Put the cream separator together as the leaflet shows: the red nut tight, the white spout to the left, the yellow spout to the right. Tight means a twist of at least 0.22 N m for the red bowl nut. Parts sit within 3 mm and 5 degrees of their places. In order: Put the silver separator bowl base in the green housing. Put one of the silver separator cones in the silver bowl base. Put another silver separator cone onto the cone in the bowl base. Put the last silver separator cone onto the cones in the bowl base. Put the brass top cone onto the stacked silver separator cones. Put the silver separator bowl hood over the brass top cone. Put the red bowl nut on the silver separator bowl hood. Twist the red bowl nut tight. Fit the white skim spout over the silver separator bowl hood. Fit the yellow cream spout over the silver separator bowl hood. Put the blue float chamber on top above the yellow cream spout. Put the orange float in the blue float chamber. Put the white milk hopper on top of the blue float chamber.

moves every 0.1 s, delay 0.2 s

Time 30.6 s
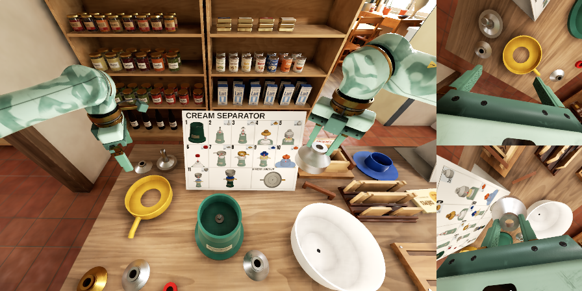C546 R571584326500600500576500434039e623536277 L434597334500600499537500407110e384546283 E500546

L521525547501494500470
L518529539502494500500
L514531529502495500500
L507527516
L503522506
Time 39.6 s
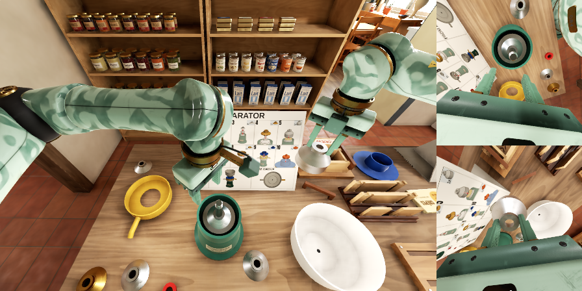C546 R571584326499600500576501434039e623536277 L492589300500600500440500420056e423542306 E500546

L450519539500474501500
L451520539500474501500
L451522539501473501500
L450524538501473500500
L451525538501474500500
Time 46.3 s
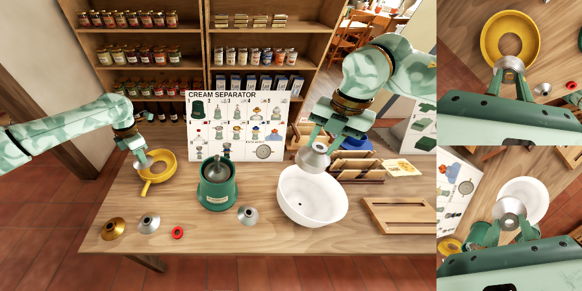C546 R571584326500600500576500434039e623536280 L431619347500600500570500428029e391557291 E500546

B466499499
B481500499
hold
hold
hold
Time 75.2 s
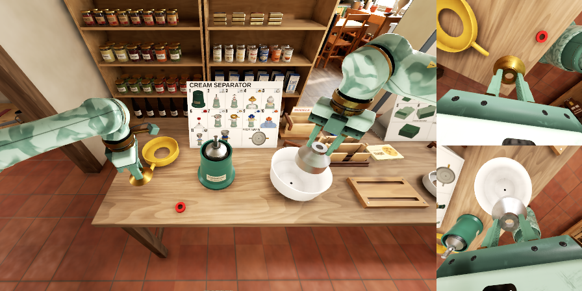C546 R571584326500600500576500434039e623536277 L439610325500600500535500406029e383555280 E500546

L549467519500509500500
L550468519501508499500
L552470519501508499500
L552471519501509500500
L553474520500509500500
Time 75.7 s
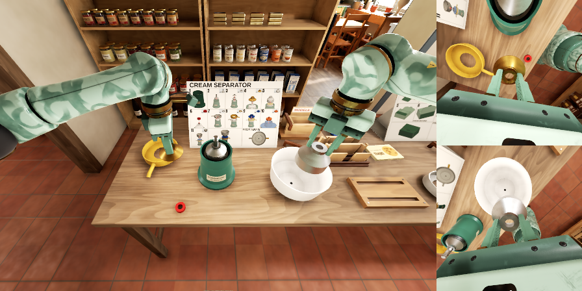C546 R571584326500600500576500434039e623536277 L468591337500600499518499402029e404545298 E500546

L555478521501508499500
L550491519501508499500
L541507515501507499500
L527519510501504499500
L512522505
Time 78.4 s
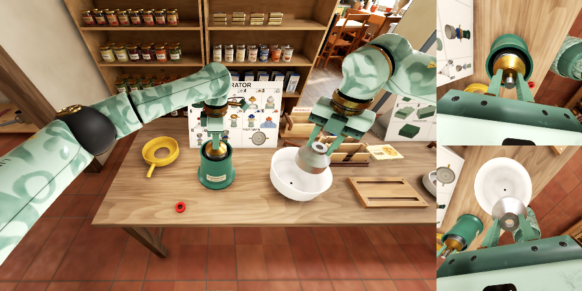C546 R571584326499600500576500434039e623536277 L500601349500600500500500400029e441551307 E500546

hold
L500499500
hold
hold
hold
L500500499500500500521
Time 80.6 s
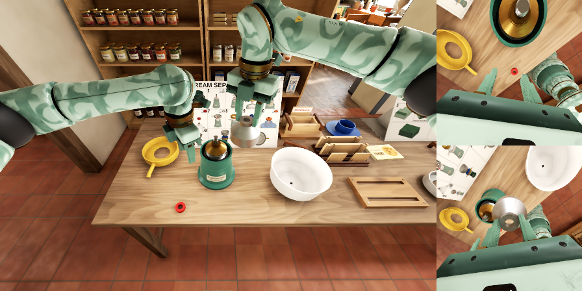C546 R518572342500600499584499446039e582527303 L477597331500600501559501419050e412542302 E500546

R468528509 L493505494
R488538504501499501500 L498502497
R499534501
R501524500
R500513499
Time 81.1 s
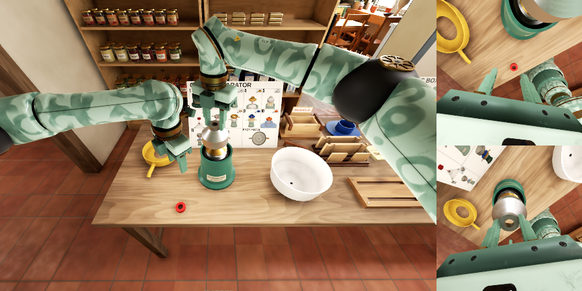C546 R500581348500600500586499450039e559532306 L471601326500600500570500429050e405544299 E500546

R500506499
hold
hold
hold
hold
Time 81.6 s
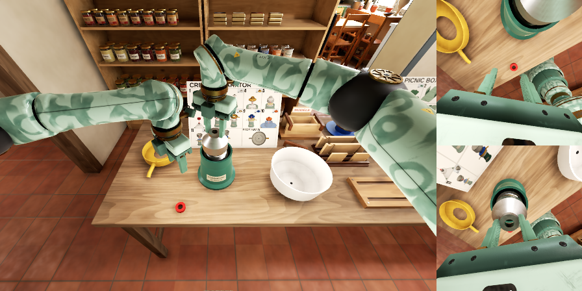C546 R500589348500600500586500450039e559536307 L471601326500600500570500428050e405544299 E500546

R501500500
R502500502
R503501503
R502503502
R501504500
R500505499
R500505499
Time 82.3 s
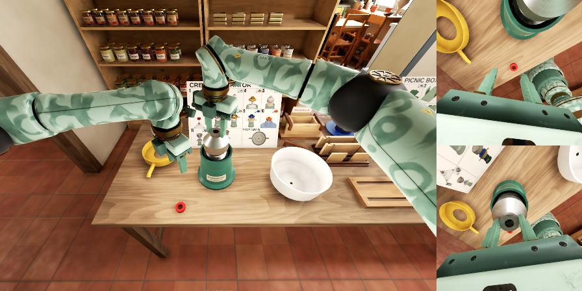C546 R501590349500600500586500450039e559537307 L471601326500600500570500428050e405544299 E500546

R500505500
R500504500
R500504499
R500505499
R501505499
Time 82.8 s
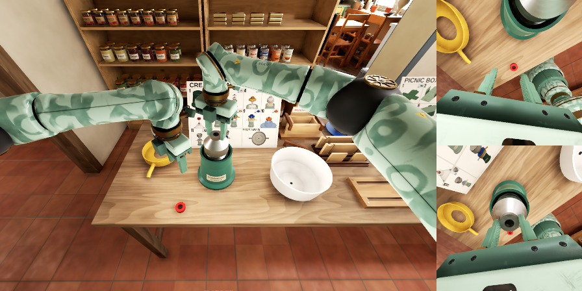C546 R501593349500600500586500450039e559539307 L471601326500600500570500428050e405544299 E500546

R500505499
R500505500
R500505500
R500504500
R500505499
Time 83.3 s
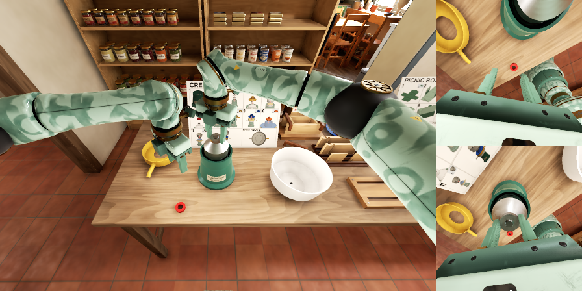C546 R501596349500600500586500450039e559541307 L471601326500600500570500428050e405544299 E500546

R500505499
R501503500
hold
hold
R500499500
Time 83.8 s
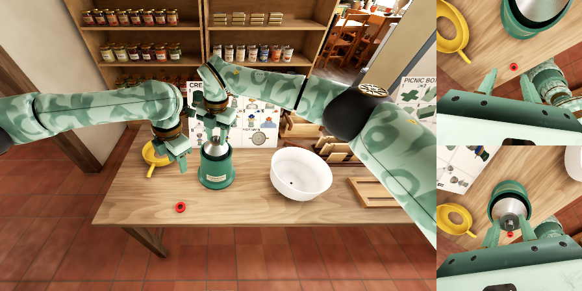C546 R501598349500600500586500450039e559542307 L471601326500600500570500428050e405544299 E500546

hold
hold
hold
R500499500500500500522
R500500500
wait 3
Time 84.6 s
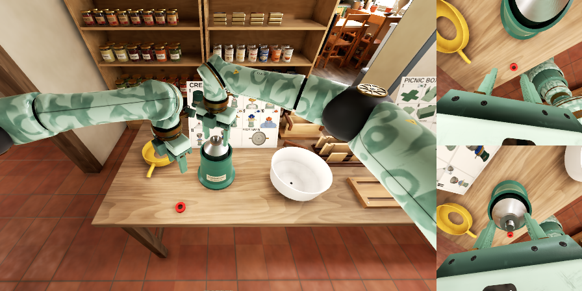C546 R501598350500600500586500450061e559542307 L471601326500600500570500428050e405544299 E500546

L496495504500498500500
L489490511500494500500
R501492499 L480482519500490500500
R501480499 L473476526500487500500
R501472489501499500500 L470473530500486500500
R502470474501497500500 L470473530500485500500
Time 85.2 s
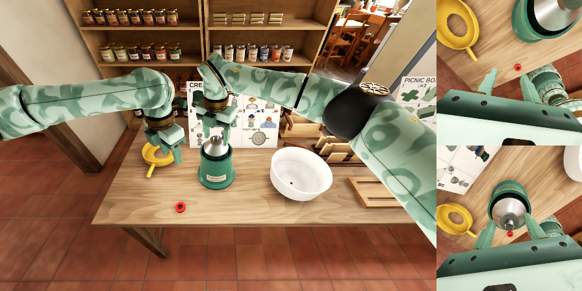C546 R501597349500600500586500450061e559541307 L467597331500600500575500434050e403541298 E500546

R500485458500495500500 L475476526500487500500
R497508446499494500500 L480481519501490501500
R489529444499494499500 L488489512501494501500
R480540449499493499500 L494495505
R470545459499493500500
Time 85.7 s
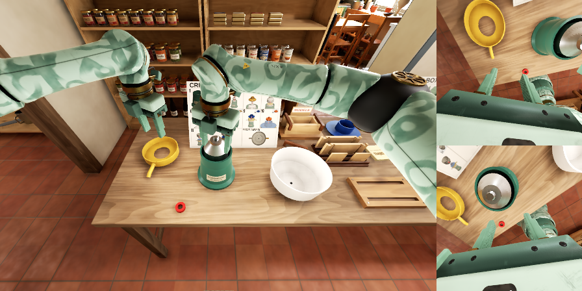C546 R500591331500600501590501456061e567537307 L452584346500600500589500455050e400534296 E500546

R463547469499494500500 L500500499500500500500
R458547478500494500500
R455548485500493501500
R457546491500494501500
R463543495500495501500
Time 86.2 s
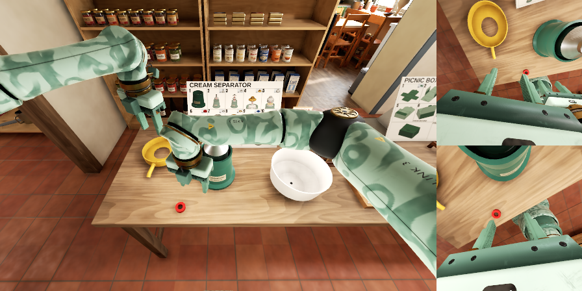C546 R484613315501600500594499466061e555552306 L451584346500600500590500456050e400533296 E500546

R474537498501496501500
R487529500
R496520501501499501500
R499511500
R500505500
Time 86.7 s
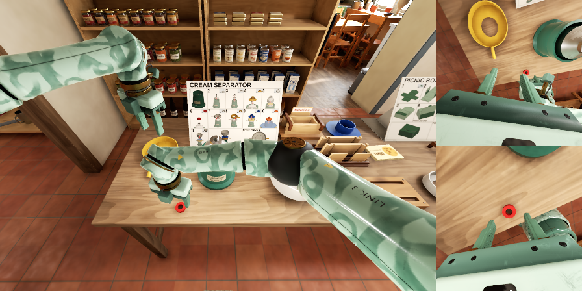C546 R468635312501600500596500474061e538564299 L452584346500600500590500456050e400533296 E500546

hold
hold
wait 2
R501502501
R502506502
R502511501
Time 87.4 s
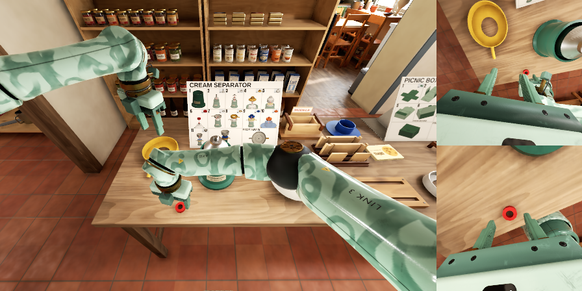C546 R468637312500600500597500474061e537566299 L452584346500600500590500456050e400533296 E500546

R501514500
R500514500
R500513500500500500500
R500510500
R500507499
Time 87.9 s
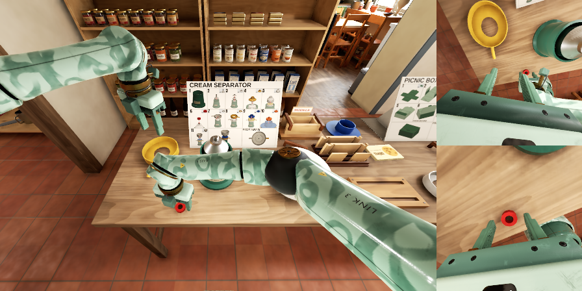C546 R468642313500600500597500474061e536569297 L452584346500600500590500456050e400533296 E500546

hold
hold
hold
R500499500500500500460 L500499500500500500540
R500499500500500500460 L500499500500500500540
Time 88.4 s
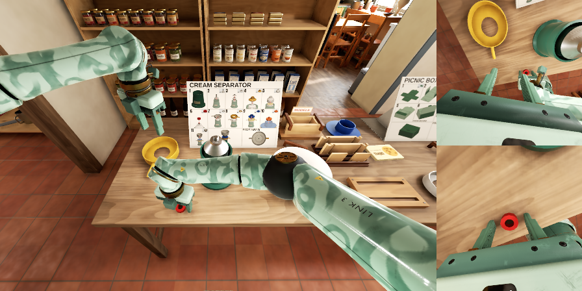C546 R468646313500600500597500474061e536571296 L452584346500600500590500456050e400533296 E500546

R500499500500500500460 L500499499500500500540
R500500499500500500490e501504499 L500500499500500500520
R501500499500500500490e501504499
R501500499500500500490
R500493500
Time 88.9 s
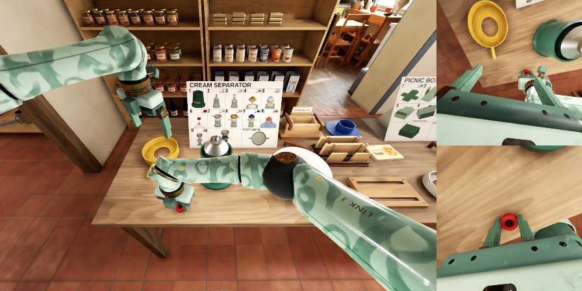C546 R468646313500600500597500474034e536572296 L451584346500600500590500456110e400533296 E500546

R500481500
R507470498500493500500
R519463494500479500500
R531460490500465500500
R540459488499456499500
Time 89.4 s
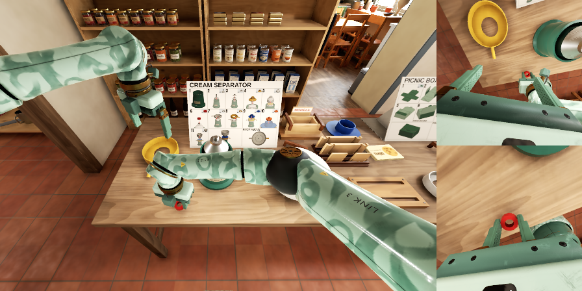C546 R469639313500600501597500477034e539568298 L451584347500600500590500456110e400533296 E500546

R545459487499451499500
R547459489499449499500
R547459492499449499500 L504501498503501498500
R546457496499449499500 L512505495509503495500
R542455503499449499500 L521510492518505491500
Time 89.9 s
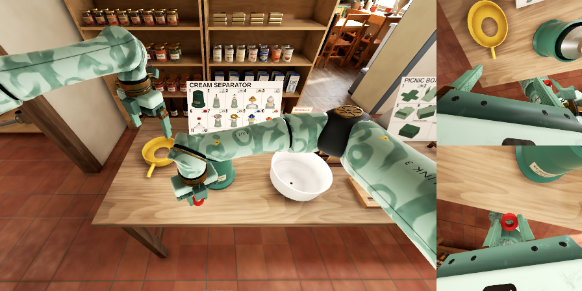C546 R489618307499600501585500552034e560549307 L451584347500600500590500456110e400533296 E500546

R536453511499449499500 L530513490525508486500
R528453522500449499500 L538516488531510481500
R517456533500450499500 L544516488534511478500
R505461541500451499500 L547515489534511475500
R495468546500452499500 L547514491532511474500
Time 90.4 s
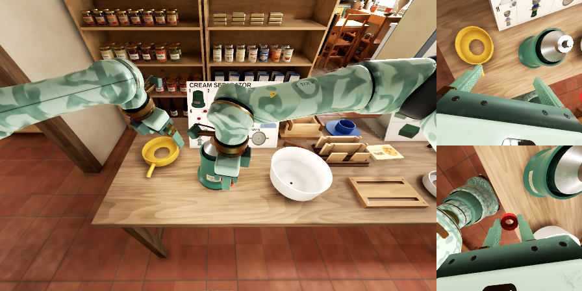C546 R509594311499600501510499600034e580526303 L464590343520592533584500446110e390545289 E500546

R488477549500453500500 L544513494530511474500
R483485552500452500500 L540511499527510475500
R480496551501452500500 L533511503522509479500
R481511543501456500500 L523510507513505488500
R486522530501465501500 L514508508
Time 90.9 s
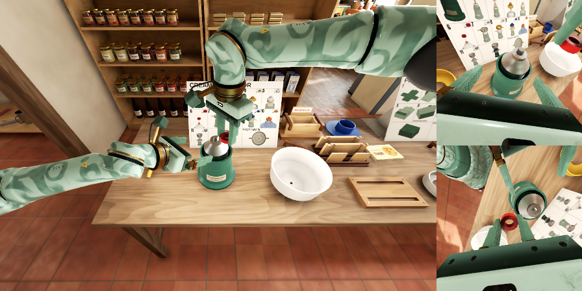C546 R507579336500600499430501571034e570516303 L487597340561546564573500431110e387572276 E500546

R493525516501479501500 L509505507
R498521506501491500500 L504502504
R499514500501497500500
R499507499 L500500500
R500503499
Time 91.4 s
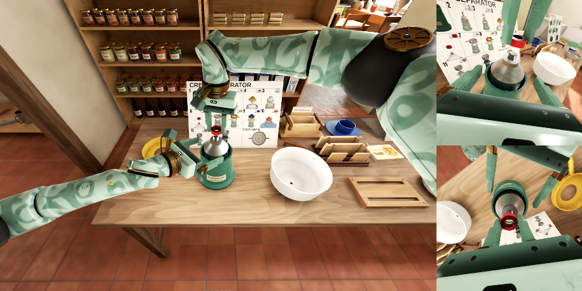C546 R501588349500600499404500527034e556524305 L494601343568532566569500428110e392582275 E500546

hold
hold
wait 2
L502500501
R500500499 L504500503
R500500498 L505501504
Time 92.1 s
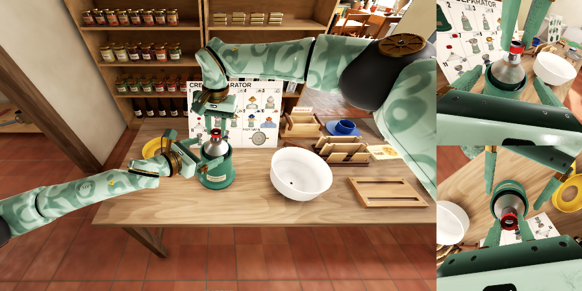C546 R501590349500600500404500526034e557525305 L494601343568531566569500428110e392582275 E500546

R500500498 L505501503
R500500499 L504501503
R500501499 L503501504
L504501504
R500501499 L504502503
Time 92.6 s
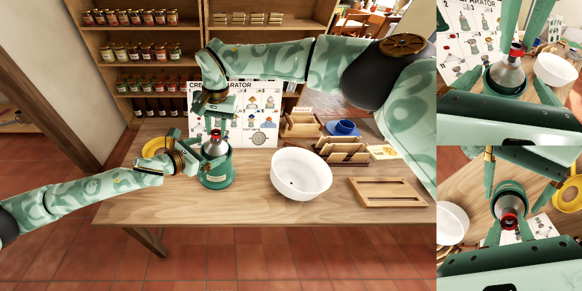C546 R500590349500600500404500526034e557525305 L497601345568531566570500428110e394583276 E500546

R500501499 L504502503
R500502500 L504502503
R500502500 L504502503
L504502503
R500501499 L504502503
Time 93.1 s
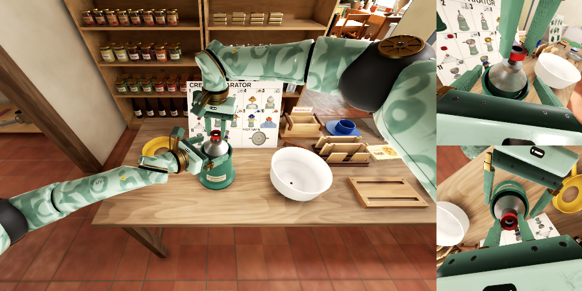C546 R500591349500600500404500526034e557526305 L499602347568531566569500428110e397584278 E500546

R500502499 L504502502
R500502499 L503503502
R500502500 L503503503
R500503500 L503503503
R500504499
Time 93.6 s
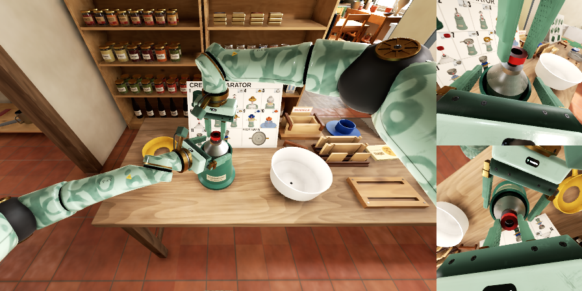C546 R500592349500600500404500526034e557526305 L501604349568531566569500428110e399585279 E500546

R500505499
hold
R500499500
hold
hold
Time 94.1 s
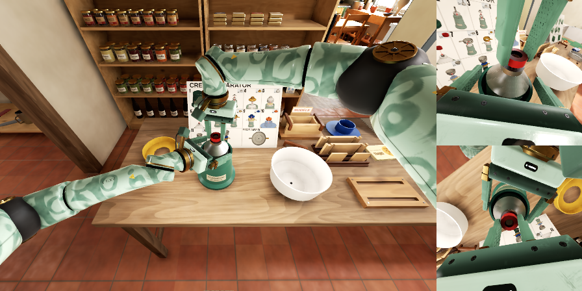C546 R500594349500600500404500526034e557527306 L501605350568531566569500428110e400585280 E500546

hold
hold
hold
L500500500500500500468
hold
hold
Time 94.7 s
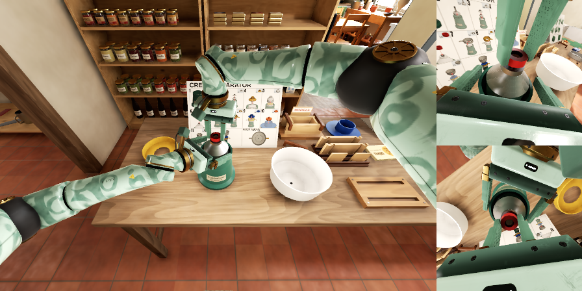C546 R500594349500600500403500526034e557527305 L501605350568531566569500428110e400585280 E500546

hold
R501499500501513500500
R500500500501536500500 L501500499
R500500500500553500500 L501500499500500500490
R500500500500559500500
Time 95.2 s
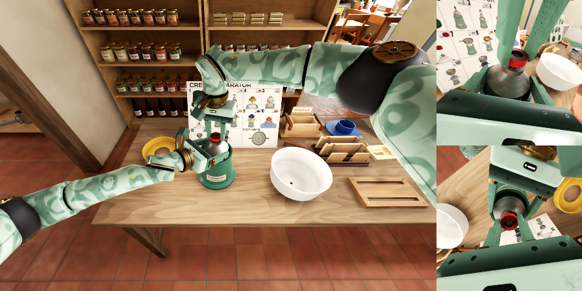C546 R500594349500600500406500533034e557527305 L501605350568531566569500428086e400585280 E500546

R500500499500559500500
R501500499500559500500
R501500499500559500500
R501500499500560500500
R500500499500560500500
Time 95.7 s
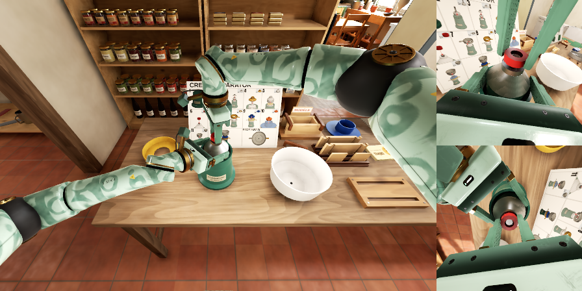C546 R500594349500600500469500595034e557528306 L501605350568531566570500428086e400585280 E500546

R500500499500560500500
R500500499500559500500
R500500499500559500500
R500500499500559500500
R500500499500560500500
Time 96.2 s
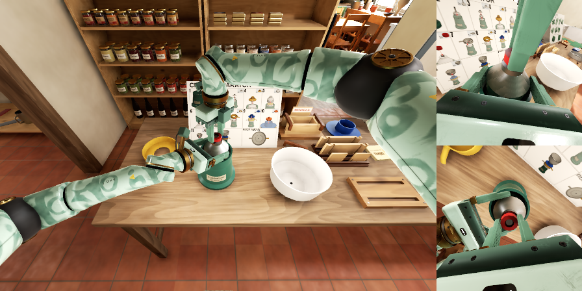C546 R500594349500600500577500564034e558529306 L501605350568531566569500428086e400585279 E500546

R500500499500560500500e502508501
R500500499500559500500
R500500499500559500500
R500500499500559500500
R500500499500560500500
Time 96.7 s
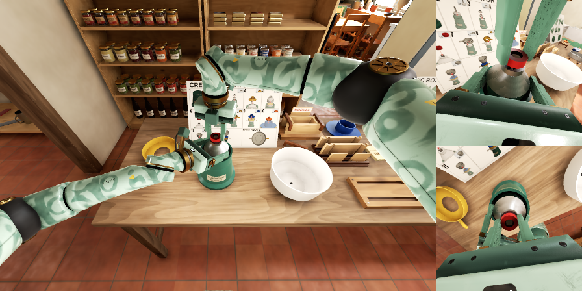C546 R500594349500600500592500462034e558532306 L501605350568531566570500428086e400585279 E500546

R500500499500560500500
R500500499500560500500
R500500499500559500500
R500500499500560500500
R500500500500559500500
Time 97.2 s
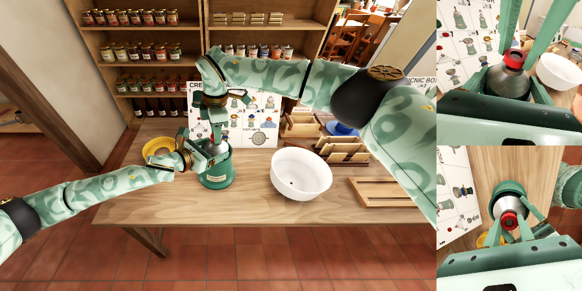C546 R501594349500600500520500402034e559535307 L501605350568531566570500428086e400585279 E500546

R500500500500546500500
R500500500500523500500
hold
hold
R500500500500500500514
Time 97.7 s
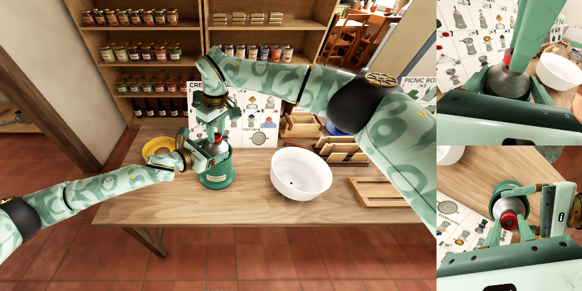C546 R501594349501600500432500427034e559538307 L501605350568531566570500428086e400585280 E500546

R500500500500500500513
hold
hold
R500499499501496500500
R500499499501476500500
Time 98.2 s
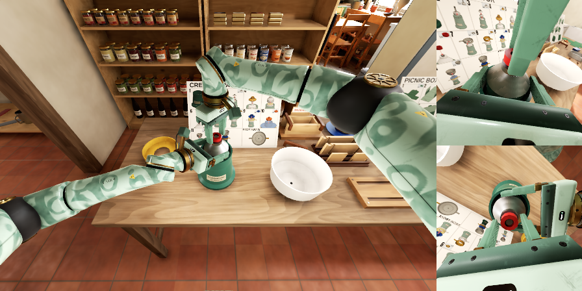C546 R501594349500600500431500428047e559538307 L501605350568532566570500428086e400585280 E500546

R500500500500454500500
R500500500500442500500
R500499499500440500500
R501499499500440500500
R500500499500441500500
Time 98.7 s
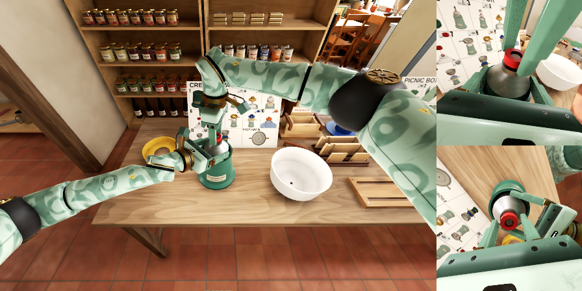C546 R500594349500600501480501402047e559536307 L501605350568532566570500428086e400585280 E500546

R500500500500440500500
R500499500500440500500
R500499500500440500500
R500499499500440500500
R500499500500441500500
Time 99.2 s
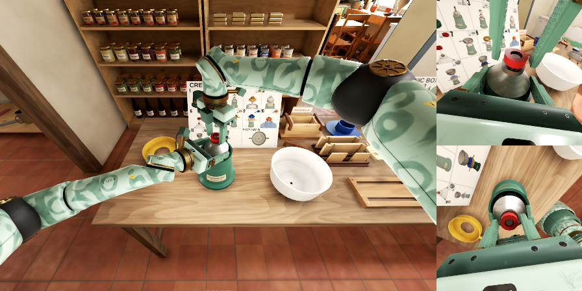C546 R500594349500600500577500437047e559533306 L501605350568531566570500428086e400585280 E500546

R501500500500440500500
R501500499500440500500
R500499499500441500500
R500499500500441500500
R500499500500440500500
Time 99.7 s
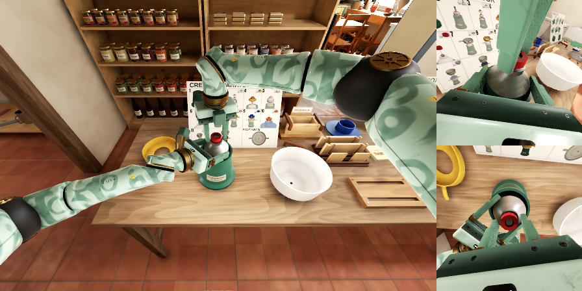C546 R500594349500600500592500539047e558530306 L501605350568531566570500428086e400585280 E500546

R500500499500440500500
R500500499500440500500
R500499500500440500500
R501499500500441500500
R501499500499440500500
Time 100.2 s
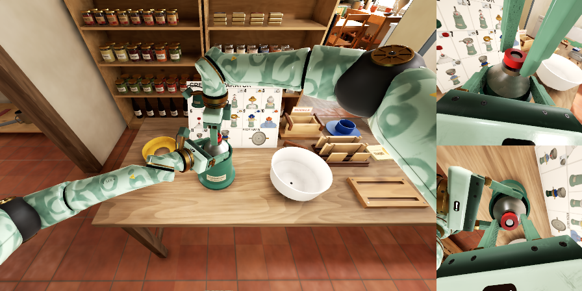C546 R500594349501600500508500600047e557528306 L501605350568531566570500428086e400585280 E500546

R500500499499440500500
R500500499500441500500
R501500500500444500500
R501499500500465500500
R500499499500487500500
